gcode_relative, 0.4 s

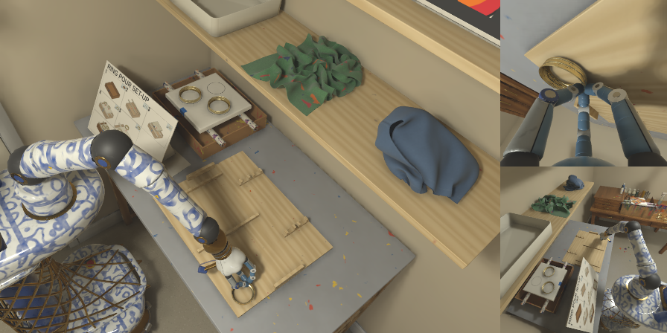R 413 -560 32, 26 -48 -84, 87 49 -1, 1, tips 0 -8 146, 7 5 146, -7 5 146. Base. Camera 52 -883 1185, 44 45 -78, 77 -63 8

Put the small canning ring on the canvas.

G91 G1 X-0.1 Y0.2 Z24.3 A0.0 B0.0 C0.0 S0.0
M100 (thumb) 0.0 4.4 -2.6
M100 (index) -2.9 -3.6 -2.4
M100 (middle) 2.8 -3.8 -3.3
